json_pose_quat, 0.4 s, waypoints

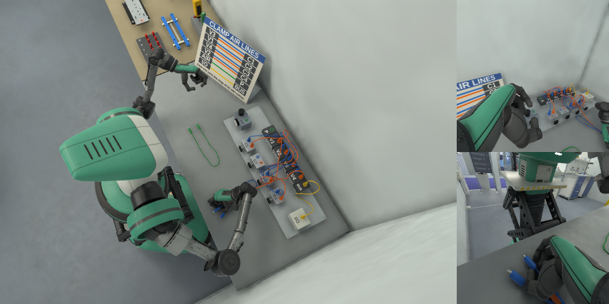R 283 -199 -3, -38 -32 -87, -64 76 0, 13, tips 18 27 107, 17 66 108, 6 44 74, -10 40 66, -22 39 60. L 410 257 324, 8 -70 -71, -98 9 -20, 12, tips 17 -28 106, 17 -67 108, 7 -44 74, -10 -40 66, -21 -39 59. Base. Camera 215 -458 1425, 16 33 -93, 91 -42 0
{"right": {"position": [0.283, -0.199, -0.003], "rotation": [0.243, 0.332, -0.907, 0.087], "gripper": 0.013, "thumb": [0.018, 0.027, 0.107], "index": [0.017, 0.066, 0.108], "middle": [0.006, 0.044, 0.074], "ring": [-0.010, 0.040, 0.066], "little": [-0.022, 0.039, 0.060]}, "left": {"position": [0.410, 0.257, 0.324], "rotation": [0.211, 0.595, -0.706, 0.321], "gripper": 0.012, "thumb": [0.017, -0.028, 0.106], "index": [0.017, -0.067, 0.108], "middle": [0.007, -0.044, 0.074], "ring": [-0.010, -0.040, 0.066], "little": [-0.021, -0.039, 0.059]}, "base": [0.000, 0.000, 0.000]}

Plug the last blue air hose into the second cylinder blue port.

{"right": {"rotation": [0.244, 0.332, -0.907, 0.086], "gripper": 0.004, "thumb": [0.018, 0.032, 0.107], "index": [0.018, 0.058, 0.108], "middle": [0.006, 0.044, 0.075], "little": [-0.021, 0.039, 0.060]}, "left": {"position": [0.411, 0.257, 0.324], "index": [0.017, -0.066, 0.108], "ring": [-0.010, -0.040, 0.065], "little": [-0.021, -0.040, 0.060]}}
